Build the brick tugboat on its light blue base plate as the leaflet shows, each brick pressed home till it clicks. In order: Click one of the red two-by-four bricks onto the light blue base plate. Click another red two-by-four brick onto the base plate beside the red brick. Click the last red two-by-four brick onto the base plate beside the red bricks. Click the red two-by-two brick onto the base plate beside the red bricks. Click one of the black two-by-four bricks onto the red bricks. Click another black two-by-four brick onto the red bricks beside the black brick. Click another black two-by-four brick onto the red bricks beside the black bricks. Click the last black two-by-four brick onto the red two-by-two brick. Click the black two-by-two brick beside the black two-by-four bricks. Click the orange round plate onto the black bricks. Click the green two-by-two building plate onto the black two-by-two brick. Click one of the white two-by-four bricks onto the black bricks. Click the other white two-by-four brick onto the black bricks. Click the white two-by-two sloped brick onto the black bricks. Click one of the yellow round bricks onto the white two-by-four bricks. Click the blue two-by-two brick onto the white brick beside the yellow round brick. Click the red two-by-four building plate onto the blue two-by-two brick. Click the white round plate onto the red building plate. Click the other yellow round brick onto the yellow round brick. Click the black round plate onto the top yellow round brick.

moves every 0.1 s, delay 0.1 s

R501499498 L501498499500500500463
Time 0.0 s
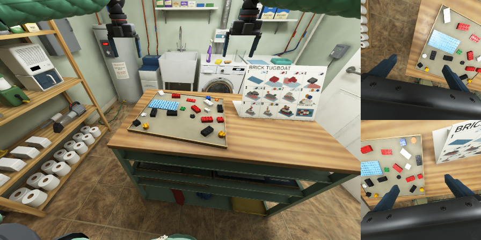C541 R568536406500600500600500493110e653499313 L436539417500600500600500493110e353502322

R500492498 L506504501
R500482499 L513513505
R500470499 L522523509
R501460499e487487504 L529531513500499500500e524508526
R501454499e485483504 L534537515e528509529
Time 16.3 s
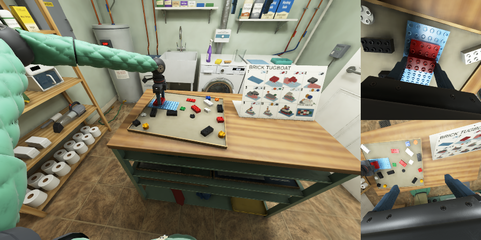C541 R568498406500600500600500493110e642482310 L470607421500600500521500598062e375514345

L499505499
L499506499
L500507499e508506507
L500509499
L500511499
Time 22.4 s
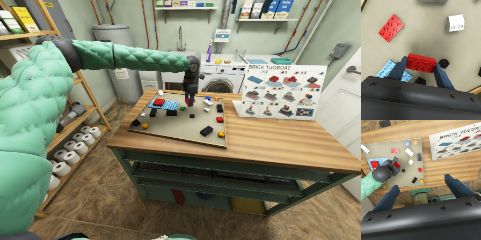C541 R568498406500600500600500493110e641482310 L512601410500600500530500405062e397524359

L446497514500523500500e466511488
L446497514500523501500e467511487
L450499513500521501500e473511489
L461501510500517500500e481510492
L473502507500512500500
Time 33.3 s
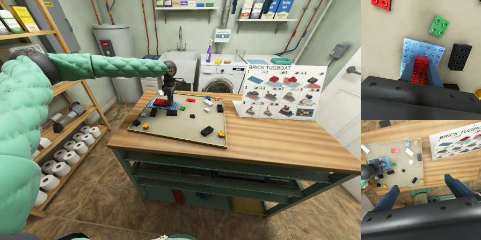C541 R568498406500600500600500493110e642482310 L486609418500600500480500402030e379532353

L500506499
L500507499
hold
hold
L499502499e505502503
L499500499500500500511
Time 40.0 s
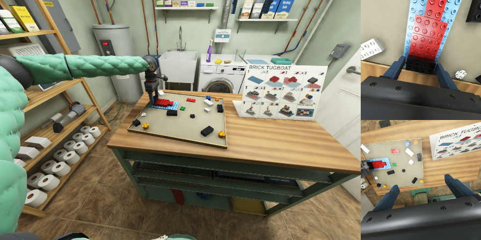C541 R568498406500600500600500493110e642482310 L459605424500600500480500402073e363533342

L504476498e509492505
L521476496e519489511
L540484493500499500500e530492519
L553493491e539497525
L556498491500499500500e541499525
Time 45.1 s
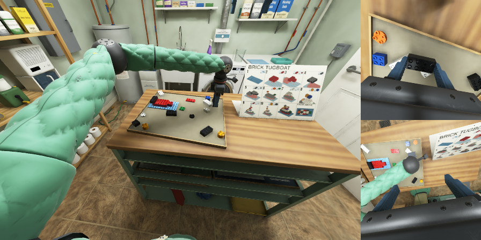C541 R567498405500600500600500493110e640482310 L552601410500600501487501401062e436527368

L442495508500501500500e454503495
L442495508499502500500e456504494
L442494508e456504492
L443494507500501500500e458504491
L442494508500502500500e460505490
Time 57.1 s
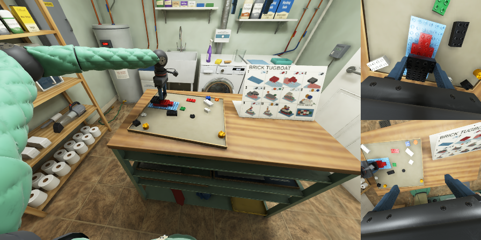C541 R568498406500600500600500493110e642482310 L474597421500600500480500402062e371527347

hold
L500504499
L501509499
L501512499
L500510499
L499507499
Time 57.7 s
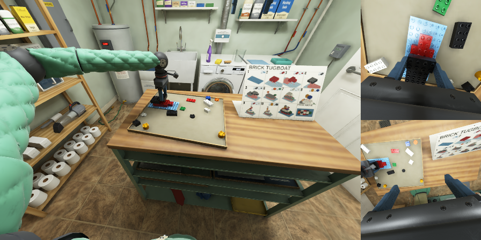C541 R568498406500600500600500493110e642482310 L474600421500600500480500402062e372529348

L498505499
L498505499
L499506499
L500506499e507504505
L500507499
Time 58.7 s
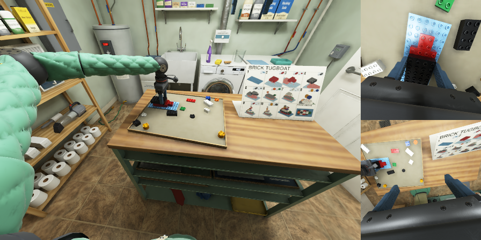C541 R568498406500600500600500493110e642482311 L474605422500600500480500402062e372531349

hold
L500504499
L500501499500500500511
L500500499
hold
hold
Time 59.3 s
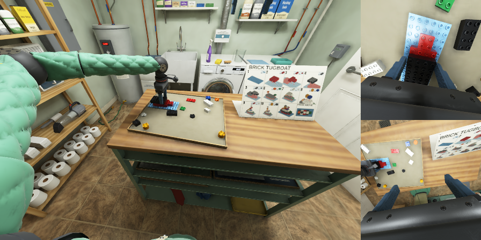C541 R568498406500600500600500493110e642482310 L474605421500600500480500402073e372531348

L500495498
L500485498500502500500
L501476496500506500500
L506477488500519500500e505494502
L512484479500532500500e504497502
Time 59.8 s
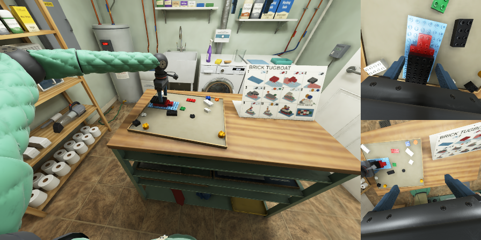C541 R568498406500600500600500493110e642482310 L474599420500600500473500404073e371529347

L516492474500538500500e504502503
L517498472500539500500e506506505
L517502471500540500500e507508506
L517505472500541500500e507509506
L516509473500540500500e508511507
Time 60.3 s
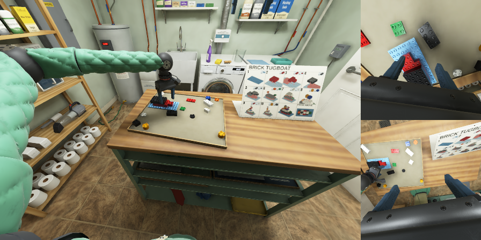C541 R568498406500600500600500493110e642482310 L482598407500600501418500443073e371528347

L515513474499539500500e507513507
L512514478499535500500e507513507
L509513483500529500500e506513506
L505508490500517499500e506509505
Le503506503
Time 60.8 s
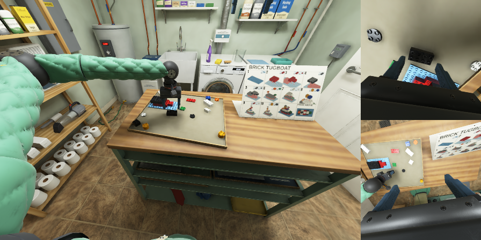C541 R568498406500600500600500493110e642482310 L489604396500600500400500501073e373532349

hold
hold
L500506499
L500514499
L499516499
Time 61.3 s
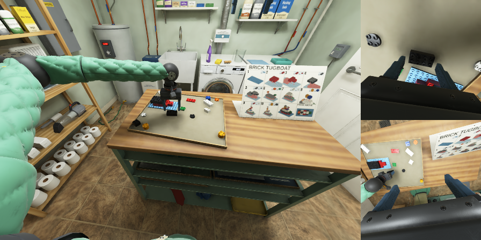C541 R568498406500600500600500493110e642482310 L489607396500600500400500502073e373533349

L499512500500500500460
L499505499500500500460
L500501499500500500460
L500499499501500500460
L500499499501500500490
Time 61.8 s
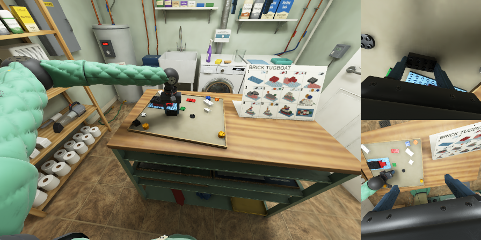C541 R568498406500600500600500493110e642482310 L489611396500600500400500502063e373536350

L500499499500500500490
L500497499500499500490
L500488499500496500500
L499478500500491500500
L498471504500479500500e504487500
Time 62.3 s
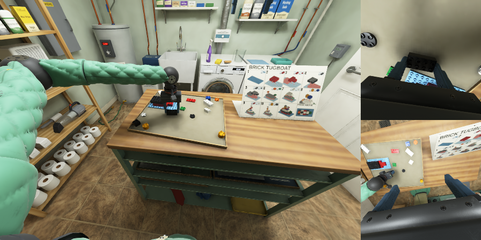C541 R568498406500600500600500493110e642482310 L489609396500600500400500498062e373536350

L496471508500468500500e505484500
L495473515500462500500
L493479520500461500500
L492486524500462500500e508497504
L491490526500461500500e509495504
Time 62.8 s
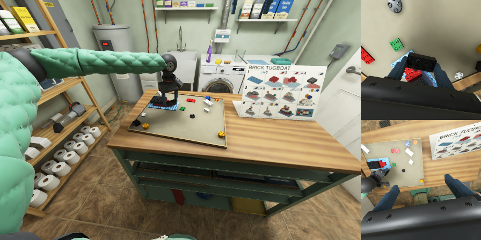C541 R568498406500600500600500493110e642482310 L487597404500600500418500443062e373529349

L491495527500462500500e509499505
L491499526500463501500e509503506
L491502524500466501500e511503507
L493503520501471500500e511503507
L496501512501483500500
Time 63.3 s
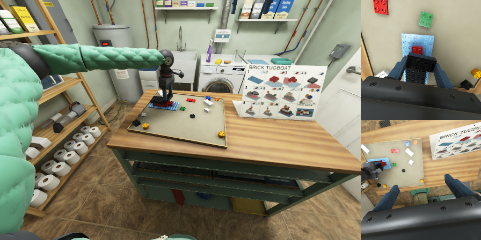C541 R568498406500600500600500493110e642482310 L482596417500600499469499405062e376526349

hold
L499498499500499500500
hold
L500500499
L500505499
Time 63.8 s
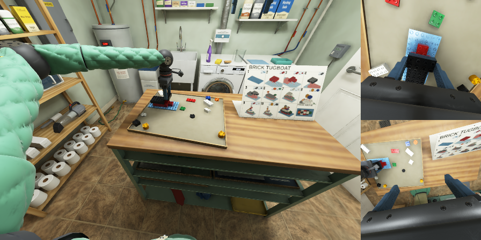C541 R568498406500600500600500493110e642482310 L481596419500600500479500402062e376526350

L500510499
L499511498
L499509498
L499507499
L498506500
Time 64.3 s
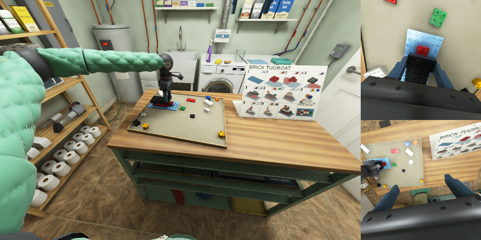C541 R568498406500600500600500493110e642482310 L481601419500600500479500402062e376529350

L498506499
L499505499
L500506499
L500506499e507505505
L500508499e505506504
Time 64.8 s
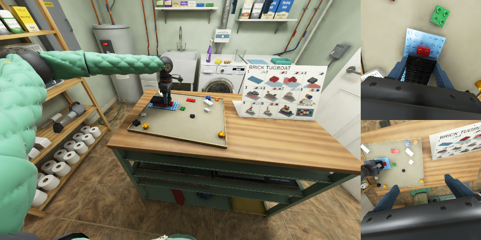C541 R568498406500600500600500493110e642482310 L481604419500600500479500402062e376531351

L500509499e507506505
L500509499e505507504
L500507499
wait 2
L500503499
L500500499500500500511
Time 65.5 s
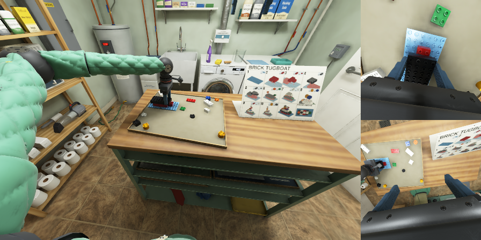C541 R568498406500600500600500493110e642482311 L481605420500600500479500402062e376530351

hold
hold
L500498498
L499494497
L499485497
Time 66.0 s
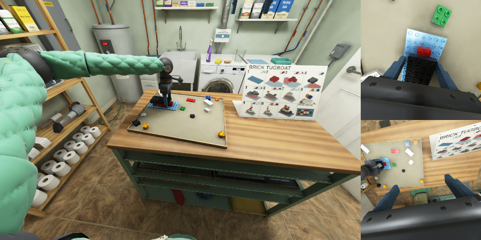C541 R568498406500600500600500493110e642482310 L481605419500600500479500402073e376530350

L497476496500501500500
L486477484500506500500
L473484469500510500468e472497482
L464493459500513500500e464500476
L462498457500514500500e461505473
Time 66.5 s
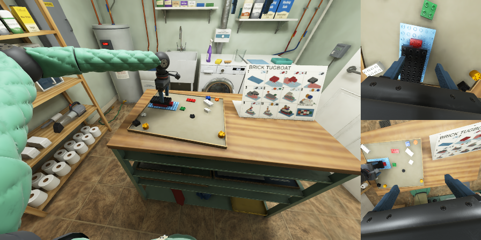C541 R568498406500600500600500493110e642482310 L475597413500600500472500404072e368527345

L462504457500514500500e463510473
L463507458499513500500e464512472
L464510457499513500500e464513470
L464511457499514500500e465514468
L465510459499513500500e468513468
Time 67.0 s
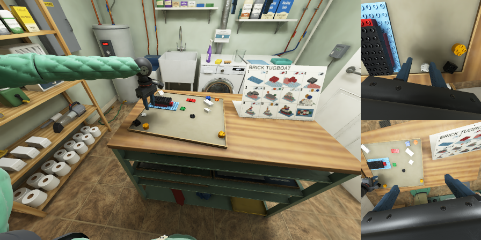C541 R568498406500600500600500493110e642482310 L456600391500600501450501414041e347530328

L468509462500512500500
L475507469500509501500
L483505478499506501500
L491502489499504500500
hold
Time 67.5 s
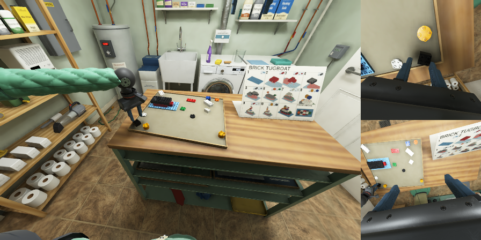C541 R568498406500600500600500493110e643482311 L442605375500600500435500424041e333536313

hold
hold
L500506499500499501500
L500514499
L500516499500499500500
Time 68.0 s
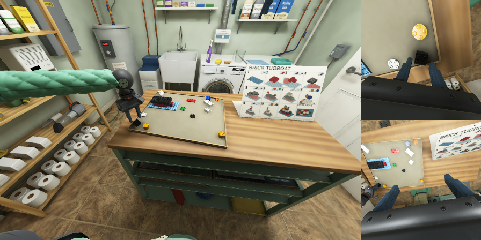C541 R568498406500600500600500493110e642482311 L441606374500600500434500425041e332537311

L501511499
L501505499
hold
hold
L501498499501500500460
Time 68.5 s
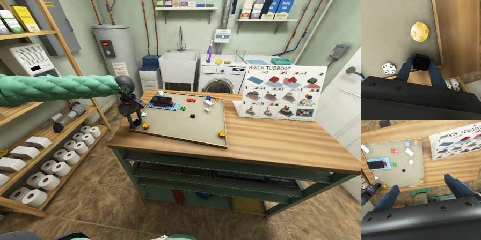C541 R568498406500600500600500493110e642482311 L441612374500600500434500425041e332539312

hold
hold
hold
L501493499e505494505
L501482499500499500500
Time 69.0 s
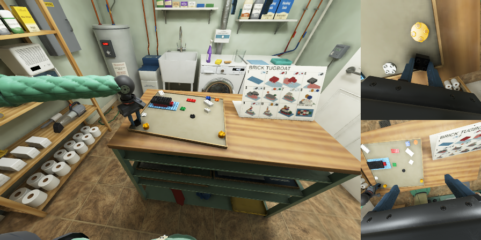C541 R568498406500600500600500493110e642482311 L441612374500600500434501425030e332539312

L508474506500496501500
L520473516500493501500
L531478526499491500500
L537483531500489500500
L538489533500489500500e538489540
